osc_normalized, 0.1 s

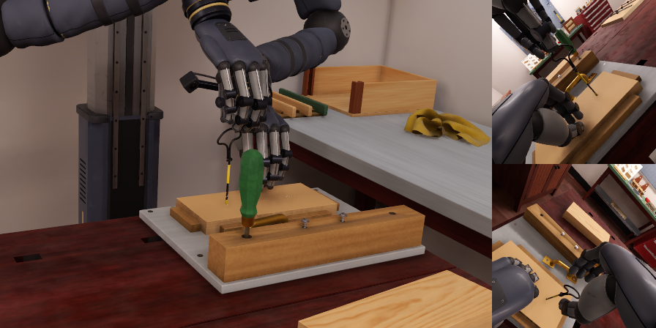R 462 -37 149, 0 0 -100, 98 19 0, 41, tips 15 19 124, 21 74 125, 4 75 125, -13 76 122, -28 77 109. L 431 9 38, 36 -13 -92, -87 32 -38, 2, tips 15 -39 124, 21 -56 125, 4 -56 125, -13 -56 121, -28 -58 109. Base. Camera 1334 -536 391, -82 49 -29, 49 87 7

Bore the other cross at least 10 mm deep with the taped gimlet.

[-0.013, -0.007, 0.011, -0.005, 0.002, 0.317, 0.36, 0.000, 0.000, 0.000, 0.000, 0.000, 0.000, 0.001, -0.007, 0.000, 0.000, -0.011, 0.000, 0.001, -0.014, 0.001, 0.000, 0.000, 0.000, 0.000, 0.000, 0.000, 0.67, 0.000, 0.000, 0.000, 0.000, 0.000, 0.000, 0.000, 0.000, 0.000, 0.000, 0.000, 0.000, 0.000, 0.000, 0.000, 0.000, 0.000, 0.000]
